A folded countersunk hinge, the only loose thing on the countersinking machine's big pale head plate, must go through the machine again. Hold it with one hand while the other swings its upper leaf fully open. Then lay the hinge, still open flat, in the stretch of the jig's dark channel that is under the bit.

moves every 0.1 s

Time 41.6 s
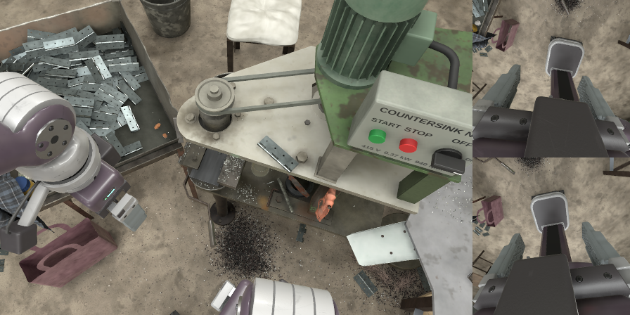C567 R509625250500600500582500442094e498534190 L455624291500600500582500443094e425532239

R500499499500500500460 L500499499500500500483
R500503501502501500460 L505502500501501499500
R501509504504503500464 L512507502504503498500
R503517507507505499500 L524515505507506495500
R505525512511508498500e502502507 L536523507510508492500
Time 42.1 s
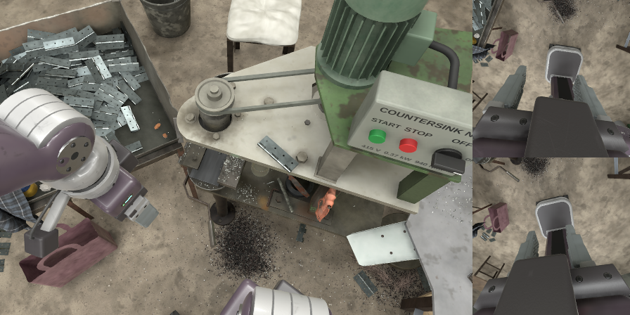C567 R510630252502600508579503438046e498534191 L463628292505600507579500438077e426532240

R506531515514509499500e503504510 L543528510513509490500
R506533517516510499500e503506513 L546529511514508489500
R506534516516510499500 L546529512514507488500
R505534516516510499500 L545528513514507486500
R506534517516510499500 L543528513514506485500
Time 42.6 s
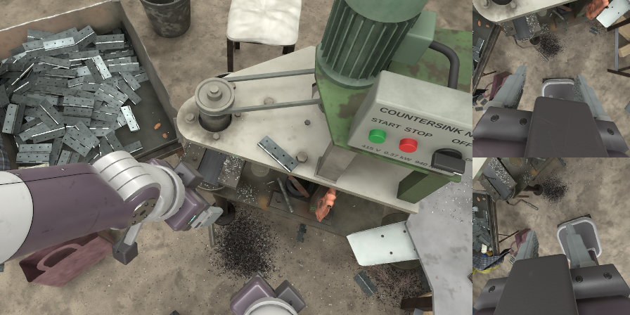C567 R513649262507594533566521428046e500539199 L487644299527592528570502428077e438539248

R505534517516509500500 L541527514514505485500
R505534517517509501500 L540526515514503485500
R505534517517509501500 L539525514513503485500
R505533516517509501500 L536524515512505485500
R505532515516508502500 L532522515511507485500
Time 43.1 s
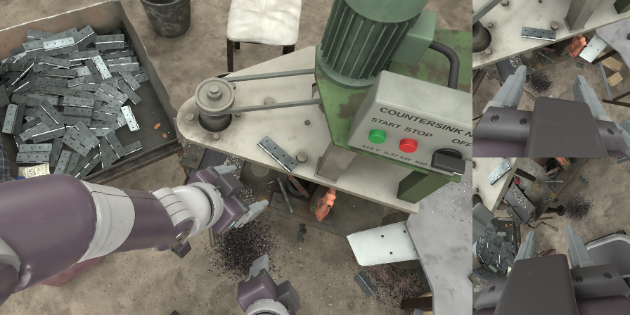C567 R516668271513581557554543427046e504553216 L508659308552573544564501423077e453553259

R504527513514506502500 L529520516510510486500
R503519509510504501500 L528520517508513488500
R501510504506503501500 L525518516506516489500
R500503501503501500500 L521516516505517490500
L518514516504517491500
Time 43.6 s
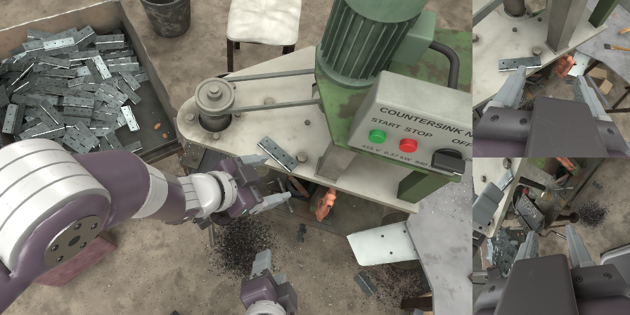C567 R518675275515573566549553431046e506564224 L521669317575556535542500409077e459571273

L516513516503518492500
L514513516501519494500
L513512517501519497500
L511511518501519499500
L510510518500519499500
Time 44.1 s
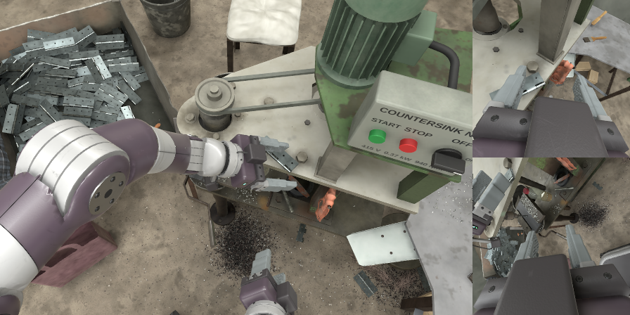C567 R518675275515573566549553431046e506564224 L529676326586550507508500400077e458588287

L507508515500516499500
L503506511500511500500
L500503507501506501500
L500500502
hold
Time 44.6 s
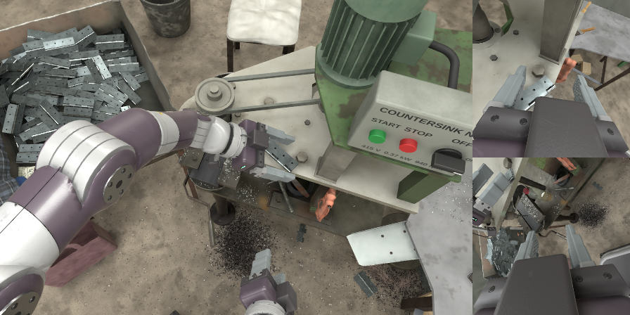C567 R517675275515573566549553431046e506564224 L531678330586550495494500400077e457598293

hold
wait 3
L499498499
hold
hold
L500500499
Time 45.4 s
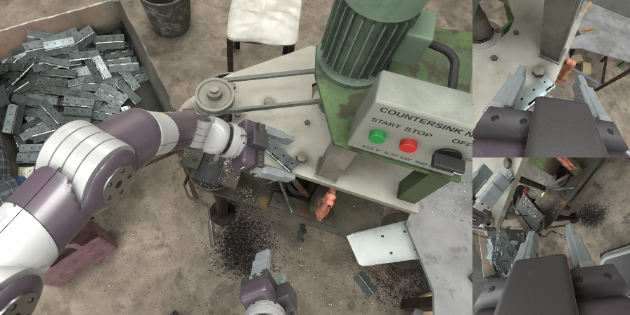C567 R518675275515573566549553431046e506564224 L531678330586550495494500400077e457598293

L499507503498500500500
L498515507498499500500
R500499499 L498516507
L499511504
L499507501
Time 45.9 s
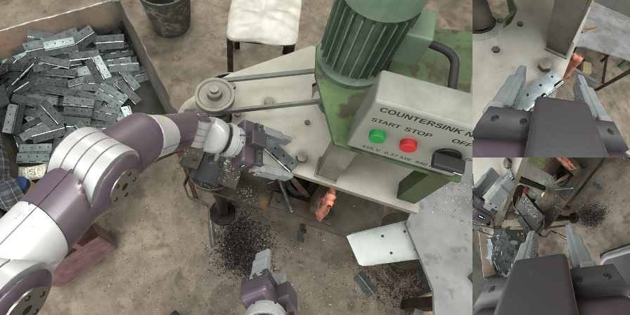C567 R518675275515573566549553431046e506564224 L530684333586550495495498400077e456605294

L499505499499499500479
L498502498
L497500498500500500483
L495500498
L492500499500500500492
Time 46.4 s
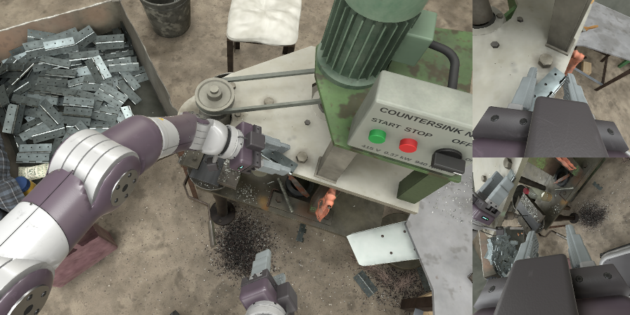C567 R518675275515573566549553431046e506564224 L529686333586550495495498400045e456607295

L489499501
L487499503500500500496
R499499499 L486499504500499500500
L486500504500496500495
L486499504500493500500
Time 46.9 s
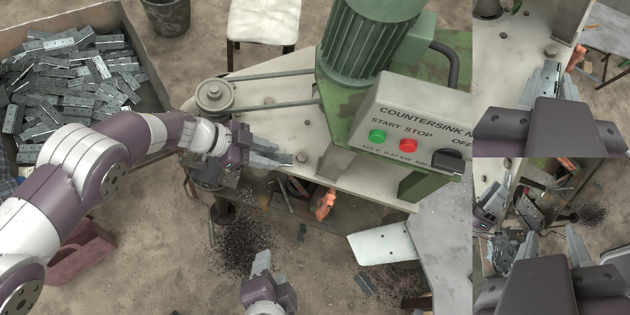C567 R517675275515573566549553431046e506564224 L523686335587550497498498400032e452605296

L486499504501490500500
L488499504500486500500
L489499504500484500500
L493499503500483501500
L497499502500482501500
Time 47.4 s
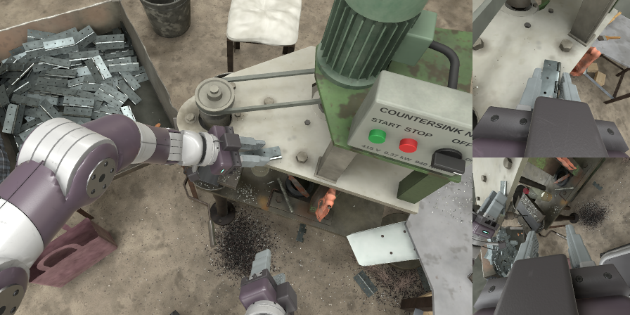C567 R517675275515573566549553431046e506564224 L517686338585550519523498403032e451598294

L500499501500482500500
L500499501500482500500
L500499502500482501500
L500499502500482501500
L500500501501482500500
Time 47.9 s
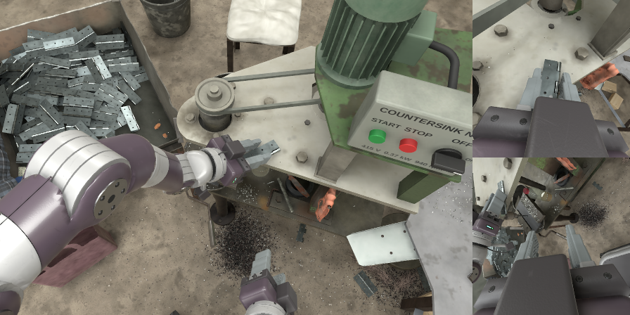C567 R518675275515573566549553431046e506564224 L516686339573550546554498416032e457595287

L499500501501482500500
L499500502500482501500
L500500502500482501500
L500500502501482501500
L500500501501483501500
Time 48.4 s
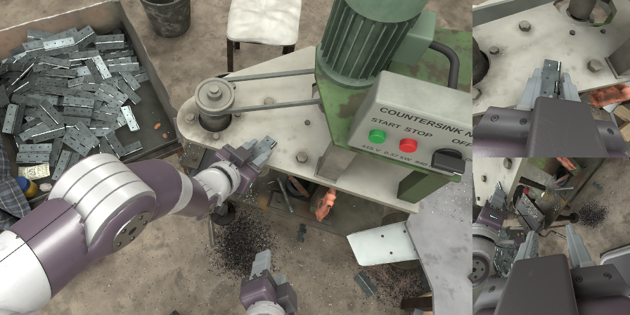C567 R518675275515573566549553431046e506564224 L515686341554550568579499438032e465594279

L500500501500485501500
L500500500500488500500
hold
L500500499500498500500
hold
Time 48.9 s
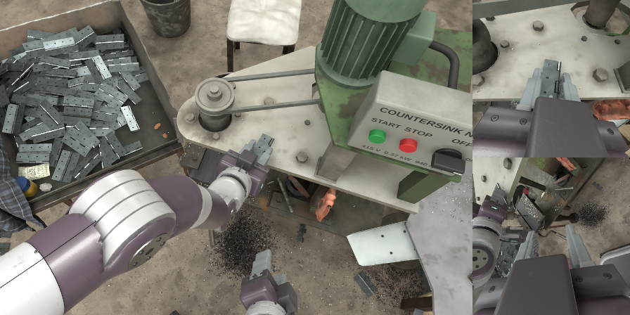C567 R518675275515573566549553431046e506564224 L515686341541550576588500453032e470595276

hold
L500500499500500500515
hold
L500500500
hold
hold
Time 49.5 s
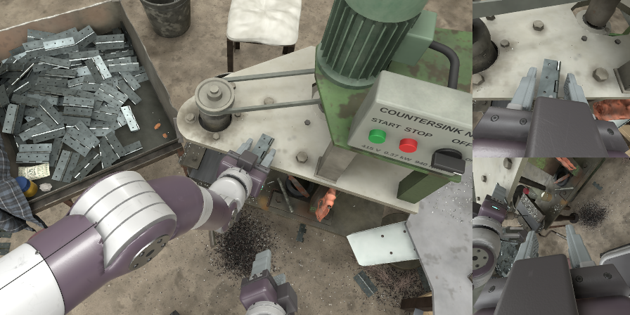C567 R518675275515573566549553431046e506564224 L515686341541550576588500453046e470595275

L498500497503501498500
L496499493507501496500
L492498487511501494500
L490498482513501493500
L489498481513500491500
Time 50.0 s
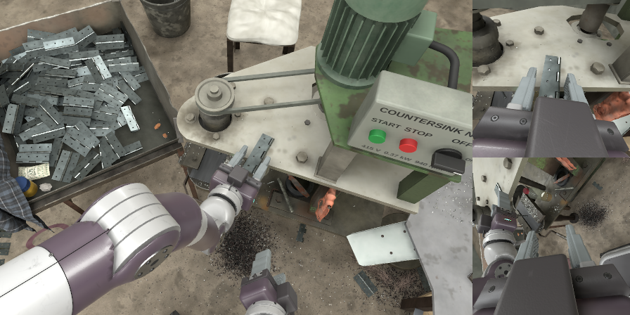C567 R518675275515573566549553431046e506564224 L512686336546532583588500452047e470600274

L491498482513500490500
L493500486511500487500
L496502490507500484500
L497504493504500483500
L498505494503500483500
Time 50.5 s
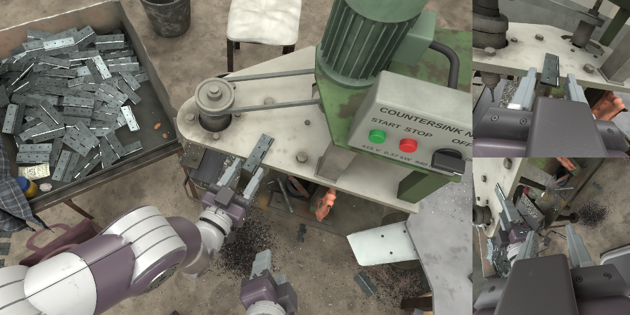C567 R518675275515573566549553431046e506564224 L509687330549508587586484452047e471614271

L498504495503500486500
L498502496502499490500
L499501498501500494500
hold
L499499499500500500500
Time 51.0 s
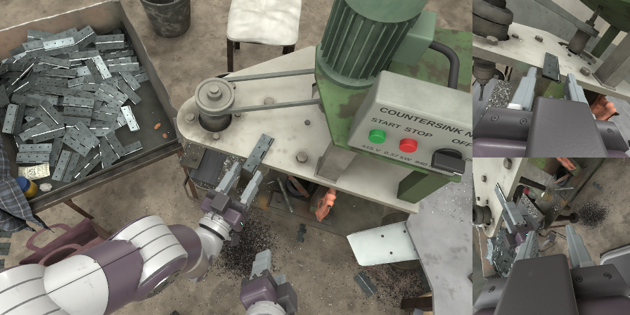C567 R518675275515573566549553431046e506564224 L508689329550500587584474452047e470621270

hold
hold
L502498503500500500496
L504498506
L504499507
